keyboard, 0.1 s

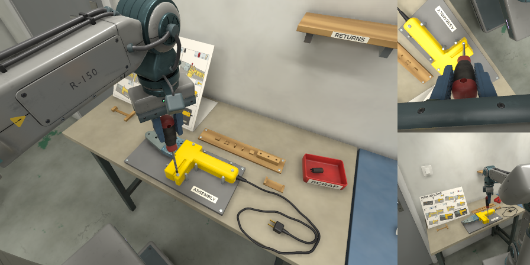R -73 340 311, 0 100 -1, -89 -1 -46, 31. Camera 567, -2 74 67, 100 3 0

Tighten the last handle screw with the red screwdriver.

> d1 w1 q13 x9
